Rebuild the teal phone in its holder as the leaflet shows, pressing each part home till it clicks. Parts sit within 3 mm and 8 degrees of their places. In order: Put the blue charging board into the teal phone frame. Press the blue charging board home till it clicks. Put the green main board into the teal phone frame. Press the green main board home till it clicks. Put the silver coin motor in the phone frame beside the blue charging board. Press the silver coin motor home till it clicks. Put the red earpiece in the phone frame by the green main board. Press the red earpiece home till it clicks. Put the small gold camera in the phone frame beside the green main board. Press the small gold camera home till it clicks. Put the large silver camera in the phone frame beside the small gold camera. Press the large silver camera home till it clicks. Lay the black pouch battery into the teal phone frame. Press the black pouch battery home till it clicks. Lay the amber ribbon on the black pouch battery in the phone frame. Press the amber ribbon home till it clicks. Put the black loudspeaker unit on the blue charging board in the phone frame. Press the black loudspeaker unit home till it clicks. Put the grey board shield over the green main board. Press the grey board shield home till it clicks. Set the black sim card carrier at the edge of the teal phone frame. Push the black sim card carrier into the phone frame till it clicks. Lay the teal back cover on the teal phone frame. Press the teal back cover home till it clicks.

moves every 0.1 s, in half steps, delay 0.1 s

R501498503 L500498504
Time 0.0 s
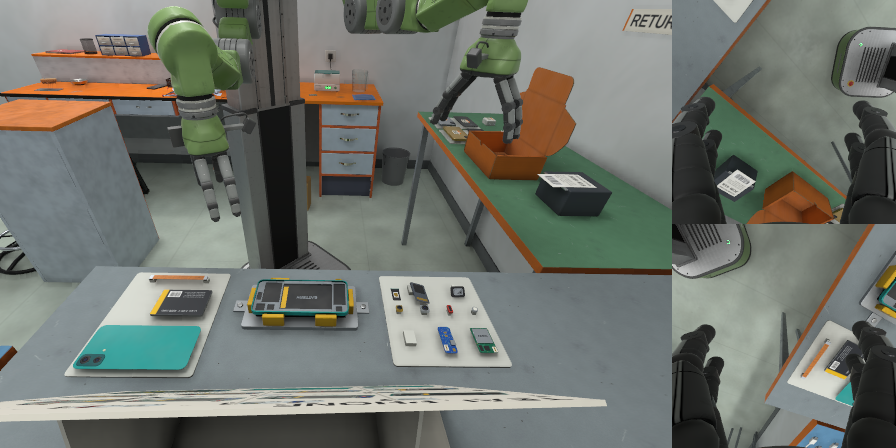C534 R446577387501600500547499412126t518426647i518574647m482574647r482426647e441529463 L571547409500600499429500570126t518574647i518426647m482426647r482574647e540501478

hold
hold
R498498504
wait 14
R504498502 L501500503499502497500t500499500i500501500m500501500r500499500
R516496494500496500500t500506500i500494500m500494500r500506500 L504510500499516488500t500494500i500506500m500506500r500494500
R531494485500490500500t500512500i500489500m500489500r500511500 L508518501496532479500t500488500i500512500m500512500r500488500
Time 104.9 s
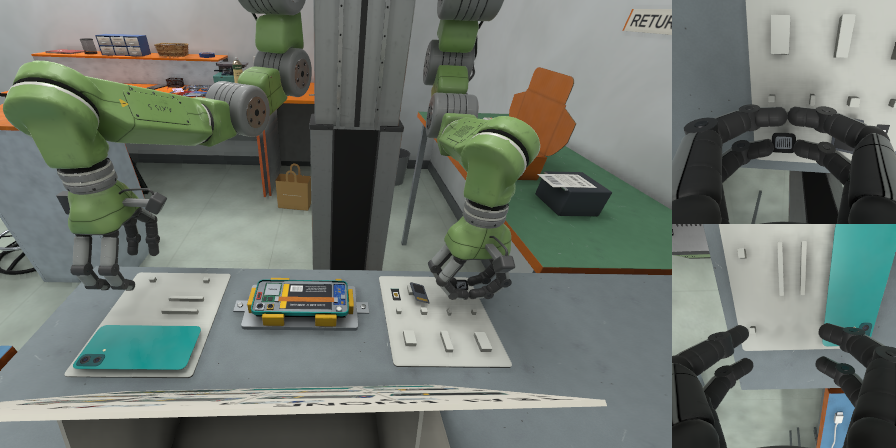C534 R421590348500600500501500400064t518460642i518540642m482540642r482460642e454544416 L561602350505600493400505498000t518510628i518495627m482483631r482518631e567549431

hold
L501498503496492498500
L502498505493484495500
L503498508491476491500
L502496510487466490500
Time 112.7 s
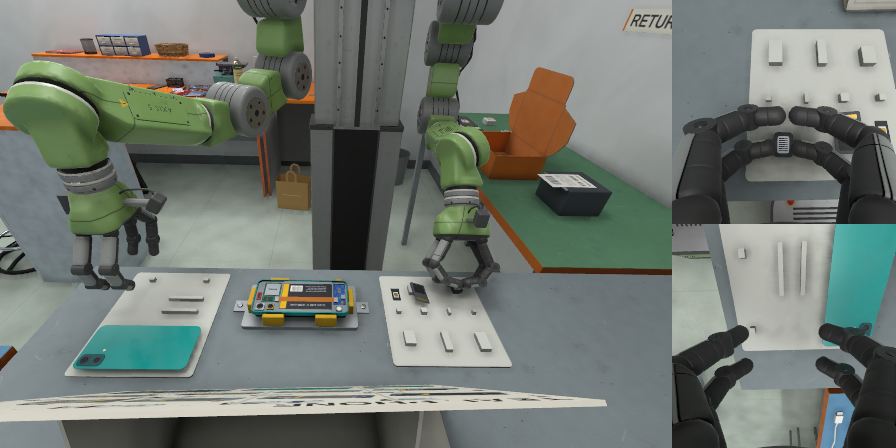C534 R421590348500600500501500400064t518460642i518540642m482540642r482460642e454544416 L561604353499579438400500502000t518510629i518494627m482485631r482515631e571560468

L501484503
L501482503
L502482501
L502486501
L501490503
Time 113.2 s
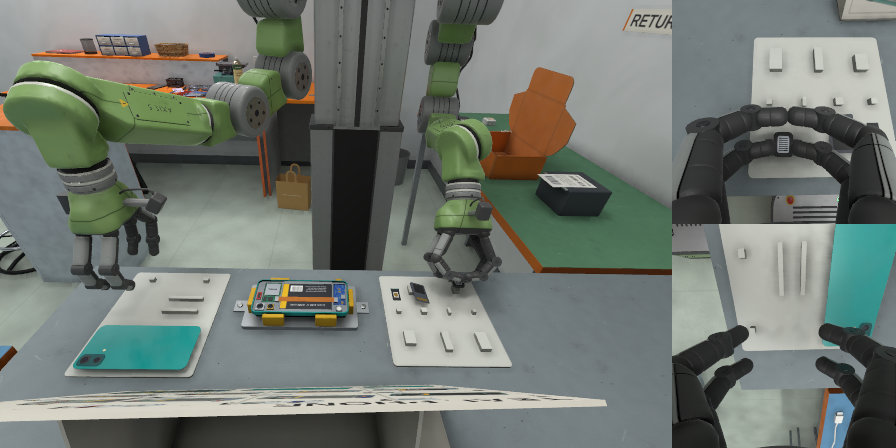C534 R421590348500600500501500400064t518460642i518540642m482540642r482460642e454544416 L561600353499579438400500502000t518509628i518496627m482485631r482515631e571559468

hold
hold
hold
L487490499
L473482497
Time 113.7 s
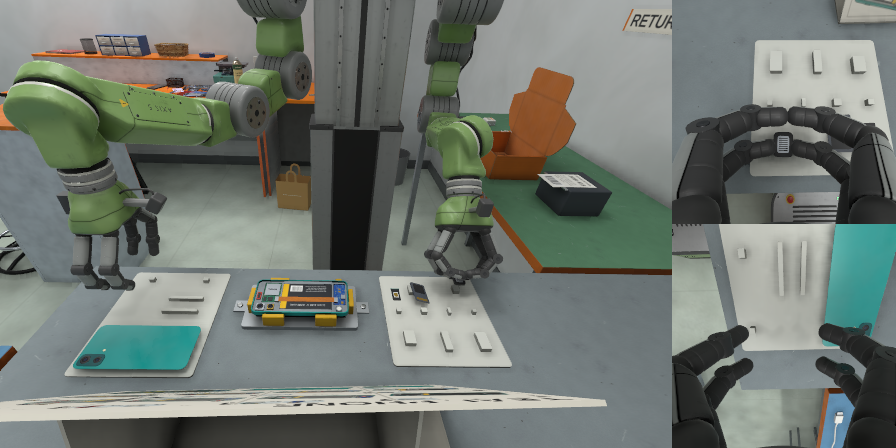C534 R421590348500600500501500400064t518460642i518540642m482540642r482460642e454544416 L561599353499579438400500502000t518509628i518496627m482485631r482515631e571559468

L454484495500498500500
L436490496t500503501i500496502m500505497r500495497
L422494494500498500500
L414498491501496498500t500501500i500499501m500508496r500492496
L411500489t500498499i500503499m500511495r500489495
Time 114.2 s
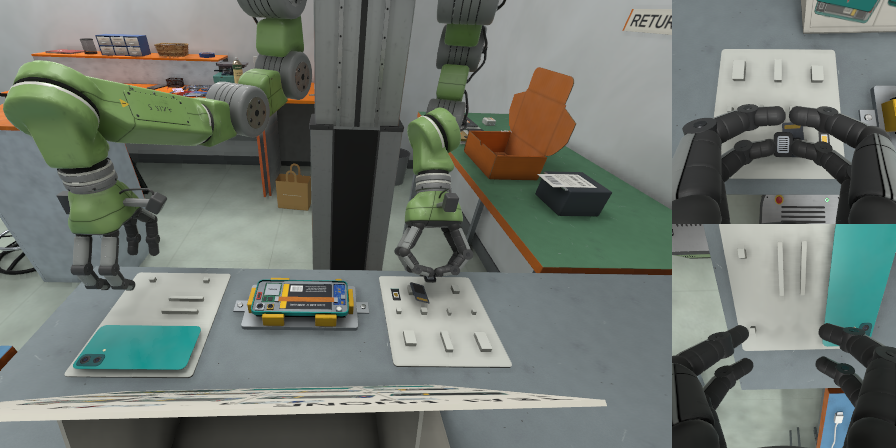C534 R421590348500600500501500400064t518460642i518540642m482540642r482460642e454544416 L544596351501579438400501500003t518512629i518493628m482485631r482515631e574559461

L410498491500498500500t500497499i500504498
L412498492500498500500
L414498492500498500500m500511494
L417500494500498500500
L426502494500498500500
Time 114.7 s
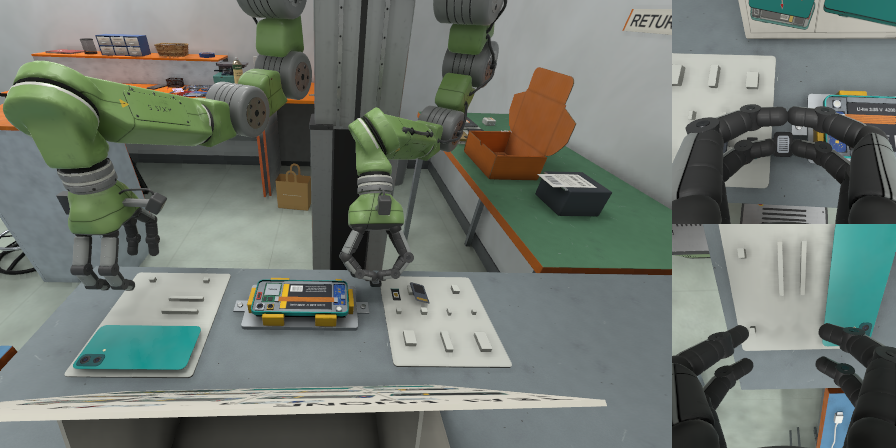C534 R421590348500600500501500400064t518460642i518540642m482540642r482460642e454544416 L520596348504579438400503497000t518509628i518495627m482485632r482515632e567561446

L440506493500498500500
L456508496
L474508499
L488504501
hold
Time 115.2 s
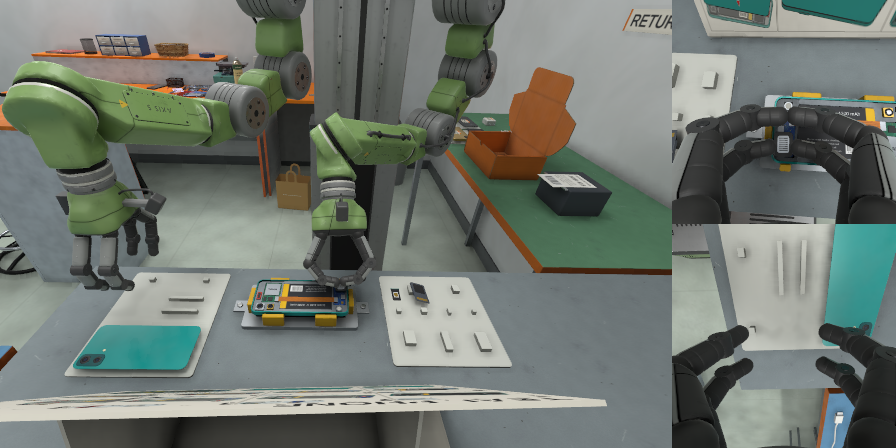C534 R421590348500600500501500400064t518460642i518540642m482540642r482460642e454544416 L507598346506579439400504496000t518509628i518495627m482485632r482515632e559560438

L499498502
hold
hold
L504502502i500501500m500510495r500490495
L505504504t500501500i500499500m500509495r500491495
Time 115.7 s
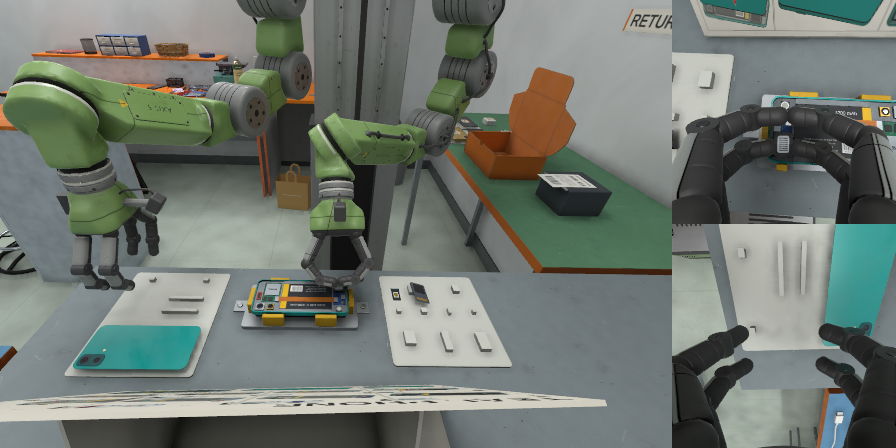C534 R421590348500600500501500400064t518460642i518540642m482540642r482460642e454544416 L506598346505579439400503496000t518509628i518495627m482485632r482515632e558560438

L505504504m500508495r500492495
Li500498501m500508496r500492496
L502500501t500503501i500496502m500505497r500495497
Lt500506501i500491502m500500498r500500498
Lt500508502i500488502m500497499r500504499
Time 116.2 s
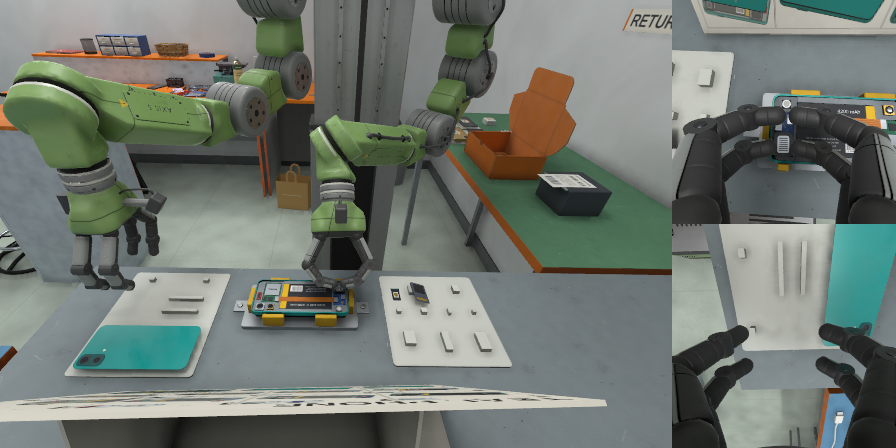C534 R421590348500600500501500400064t518460642i518540642m482540642r482460642e454544416 L506599347505579439400503496004t518512629i518492629m482485631r482515632e558561438

Lm500496499
Li500494501m500496500r500504500
Lm500498500r500502500
hold
hold
L501494503
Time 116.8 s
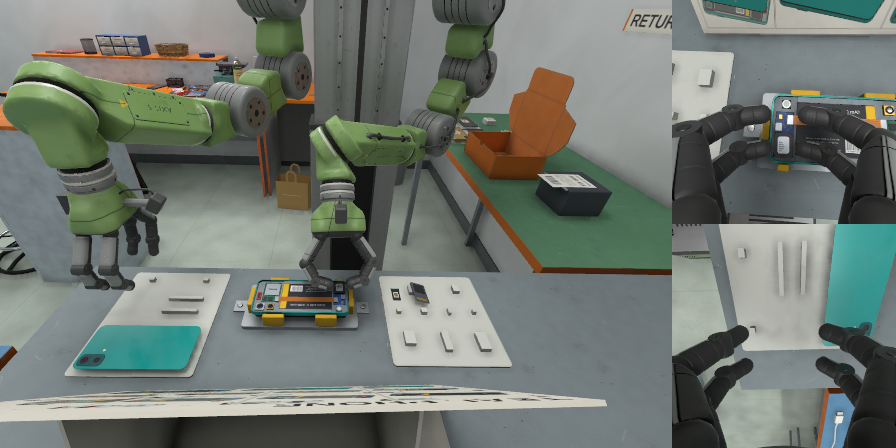C534 R421590348500600500501500400064t518460642i518540642m482540642r482460642e454544416 L506599347505579439400503496022t518519631i518481630m482481630r482519631e558561438

L501488503t500502500i500497500m500498500r500502500
L501486503t500508500i500492500m500492500r500508500
L502488501t500511500i500490500m500489500r500510500
L502492501t500508500i500492500
hold
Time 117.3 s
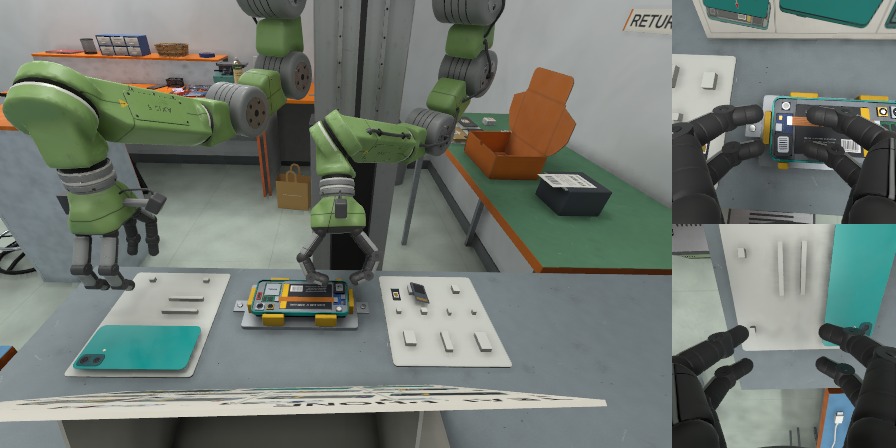C534 R421590348500600500501500400064t518460642i518540642m482540642r482460642e454544416 L506597347505579439400503496039t518528631i518473630m482473630r482527631e558560438

Lr500502500
hold
L504498502
L508498501500500496500
L514498502500502491500
L524498500499504487500
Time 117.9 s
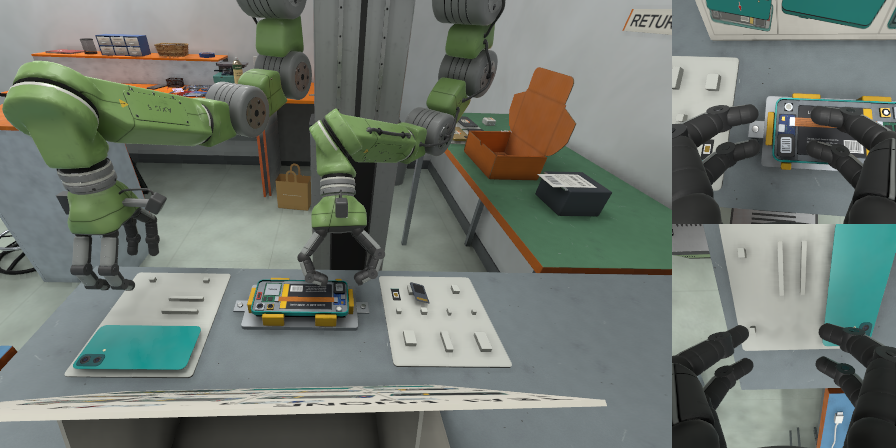C534 R421590348500600500501500400064t518460642i518540642m482540642r482460642e454544416 L507597347507579439400506496044t518530631i518470630m482470630r482530631e558560438

L533500499501504483500
L528500501502504486500
L520500500500502491500
L511504500500500496500
L504508502499502497500
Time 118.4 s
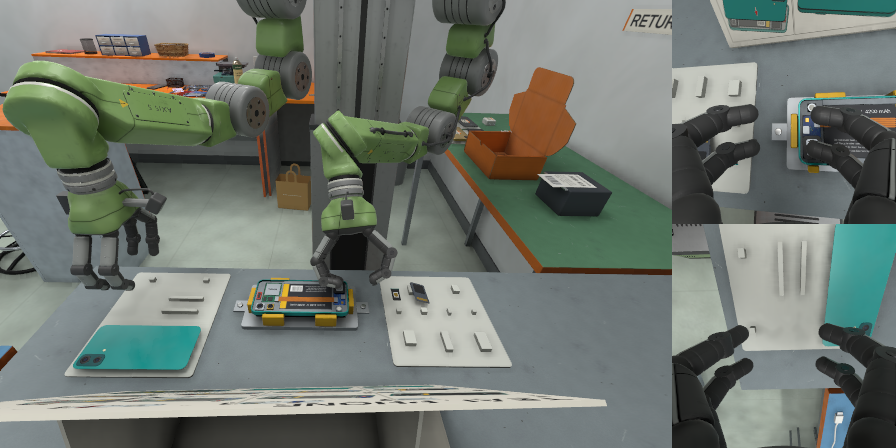C534 R421590348500600500501500400064t518460642i518540642m482540642r482460642e454544416 L514597346514578439401517499044t518530631i518470630m482470630r482530631e559559438

L496514498498512499500
L493520495500522500500
L497526497500520500500
L503534499500516500500r500504502
L504542500503512499500r500506504
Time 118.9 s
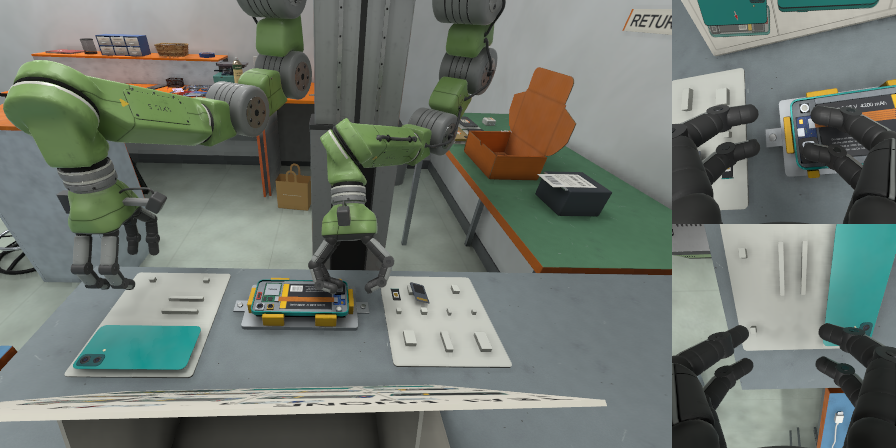C534 R421590348500600500501500400064t518460642i518540642m482540642r482460642e454544416 L511600345504577436402516514044t518530631i518470630m482470630r482525626e561561440

L508550501502510496500r500508507
L510550502r500510509
L514550504502504495500r500513512
Lr500516513
Lr500518515
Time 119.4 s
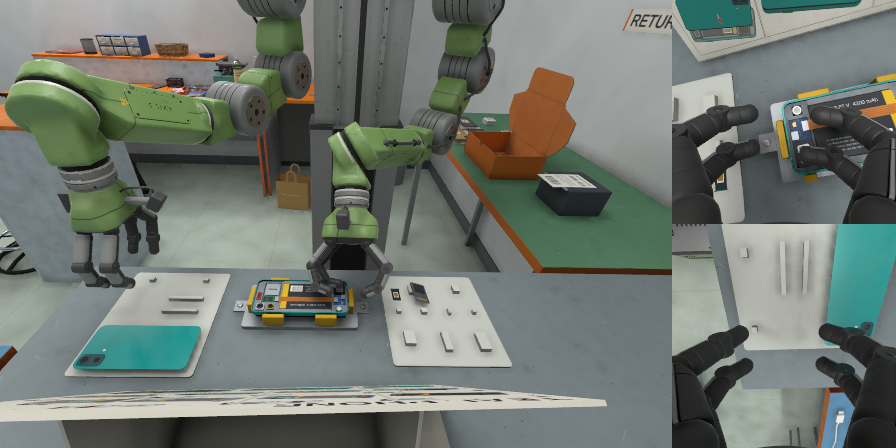C534 R421590349500600500501500400064t518460642i518540642m482540642r482460642e454544416 L510601344498578437403513519044t518530631i518470630m482470630r482522622e562561440

L515550505500500491500r500520516
Lr500521516
L515552505
Lr500522514
Lr500522513
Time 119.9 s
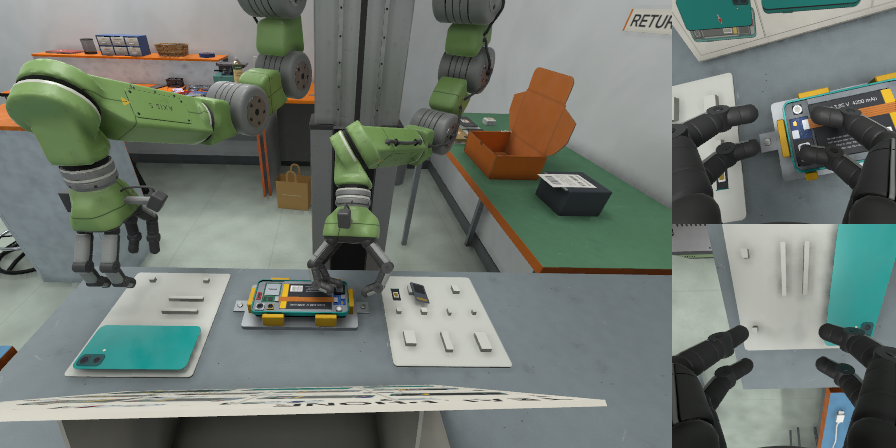C534 R421589349500600499501499400064t518460642i518540642m482540642r482460642e454544416 L510600344498578437403513520044t518530631i518470630m482470630r482523624e562561440

Lr500523513
L515550505500496489500r500524513
L517522510500480489500
L518492514500466491500r500524513
L512482512497472492500r500522509
L508478506495484496500t500496500i500503500m500503500r500504503
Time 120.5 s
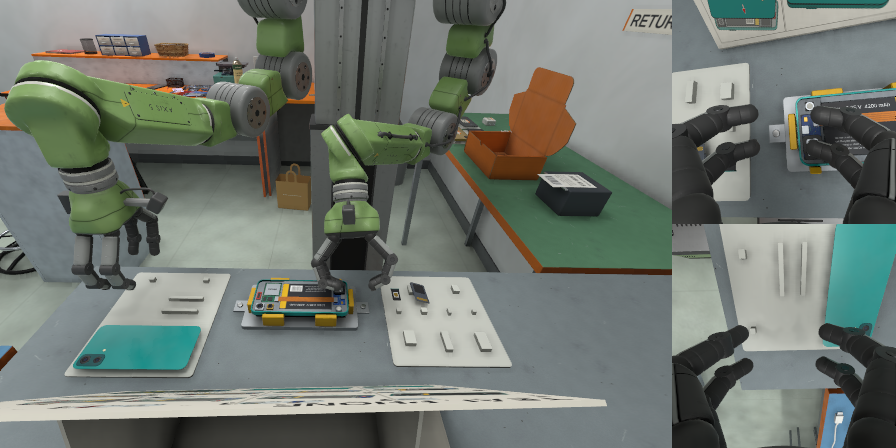C534 R421590348500600500501500400064t518460642i518540642m482540642r482460642e454545415 L513598346509579439401515505044t518530631i518470630m482470630r482533634e560560439

L524486506499492502500i500504500m500505500r500495497
L547494508502496510500t500499500i500501500m500502500r500488497
L568500508508498526500t500498499i500503499m500503499r500495499
L583504506514500541500t500499500i500502500m500502500r500499497
L587506506518498547500r500498497
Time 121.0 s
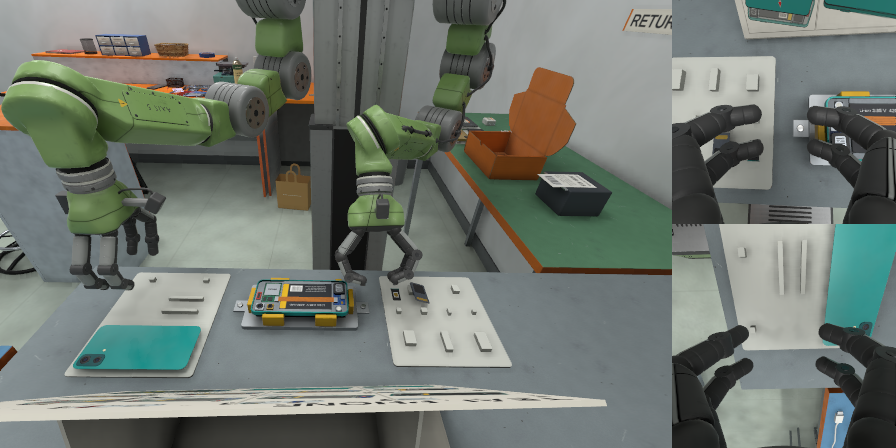C534 R421590348500600500501500400064t518460642i518540642m482540642r482460642e454544416 L524596347502583444400502500037t518526630i518474630m482474630r482531633e565560443

L583508506517498547500
L570512505510500533500r500496499
L554518506504500515500i500502499m500502499r500497499
L535518505502498505500t500498499i500505499m500505499r500496499
L521514503501498503500t500501500i500501500m500500501r500499500
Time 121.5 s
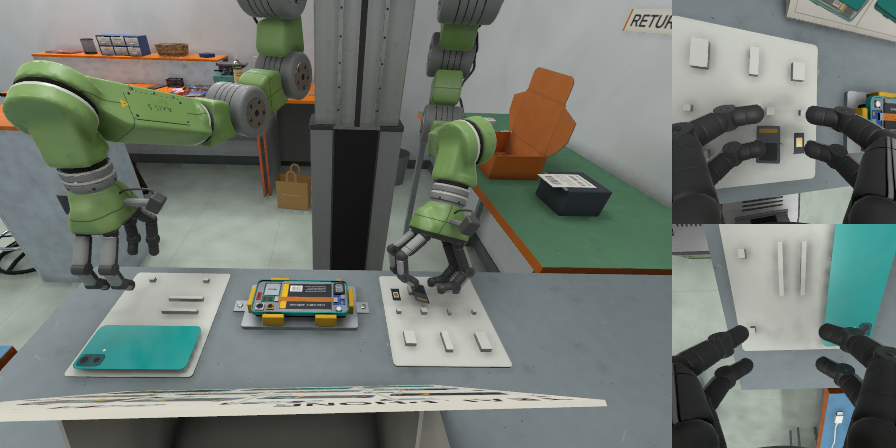C534 R421590348500600500501500400064t518460642i518540642m482540642r482460642e454544416 L542600349477585452404472498034t518525631i518476630m482476630r482527630e569561453

Lt500500501i500498501m500498501r500499501
Lt500501501r500499501
L501500503
hold
L501502503502500501500
L501508498508502501500
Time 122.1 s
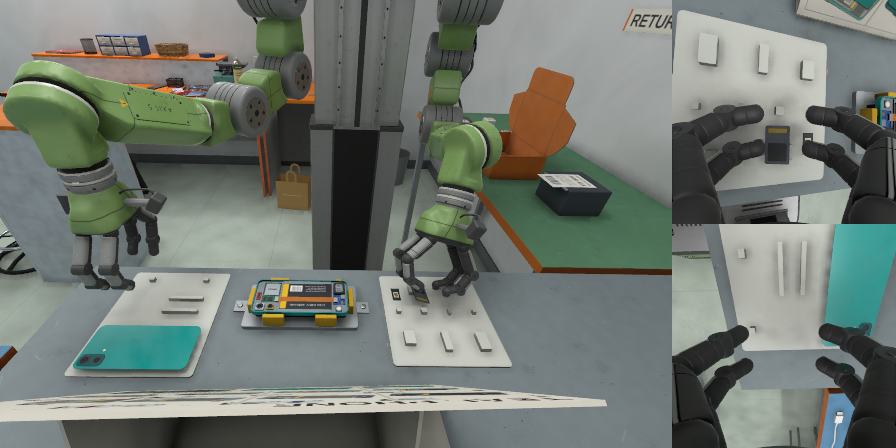C534 R421590348500600500501500400064t518460642i518540642m482540642r482460642e454544416 L544601349476585452404472497035t518526631i518475631m482475631r482525631e569561454

L502516496515504500500
L502520496517506501500
L500518496513504501500
L501514498506502501500
L501512503t500496500i500503500m500503500r500497500
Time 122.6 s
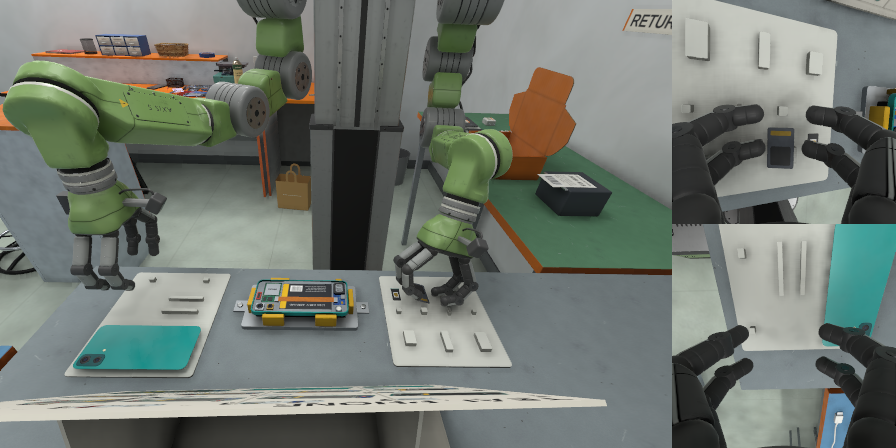C534 R421590348500600500501500400064t518460642i518540642m482540642r482460642e454544416 L544605348474589463404471497035t518526631i518475631m482475631r482525631e568561447

L500508504t500490500i500508500m500508500r500491500
L501504503t500498499i500501499m500501499r500499499
Lt500498498i500504498m500504498r500496498
Lt500497498i500506497m500506497r500494497
Lt500495498i500508497m500507497r500492497
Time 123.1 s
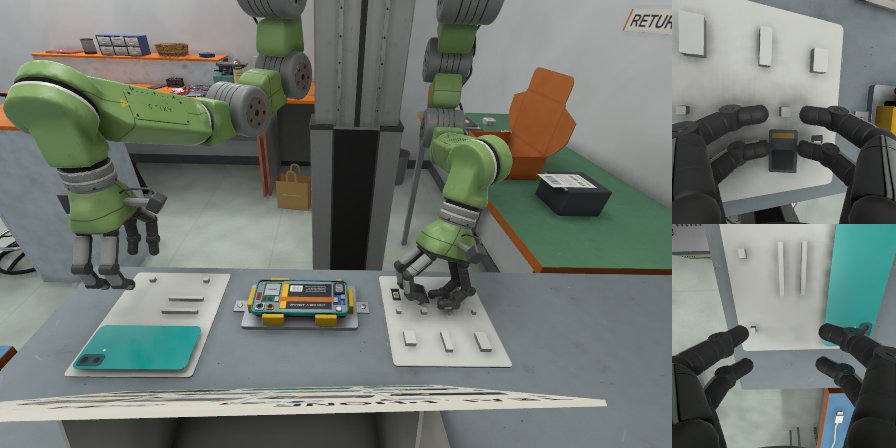C534 R421590348500600500501500400064t518460642i518540642m482540642r482460642e454544416 L544607348474590464404471497026t518521630i518479630m482479629r482521630e568561446

Lm500507498
Lt500498499i500503499
Lt500499500
hold
hold
L500494500
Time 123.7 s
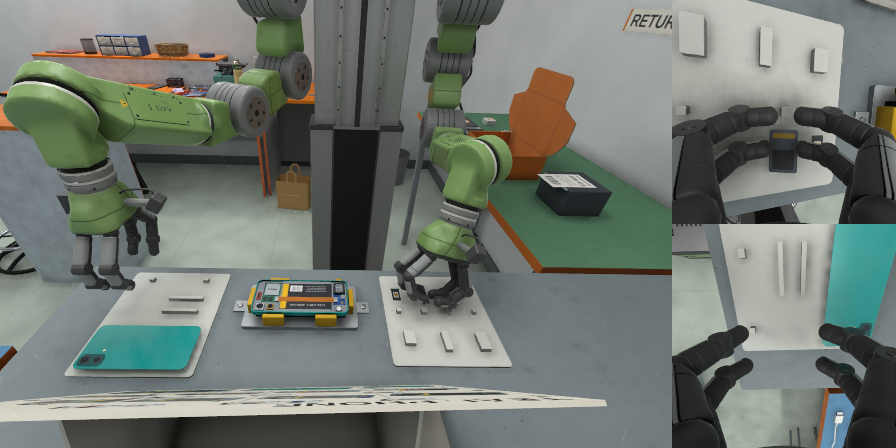C534 R421590348500600500501500400064t518460642i518540642m482540642r482460642e454544416 L544607348474590464404471497012t518515628i518487627m482480629r482520630e568561446

L500490500
L502488501499500497500
L501492503501500492500
L498492504502500486500
L499490502501500478500
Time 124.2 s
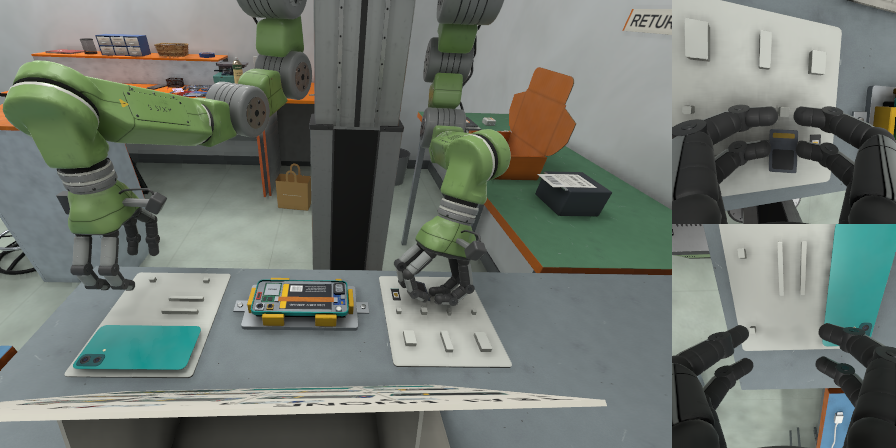C534 R421590348500600500501500400064t518460642i518540642m482540642r482460642e454544416 L544605348478591465403475497012t518515628i518487627m482480630r482519630e568561446

L499488502501500474500m500507497
L497486501501500472500
L497488501501500472500
L500488500502500477500
L501492503501500483500
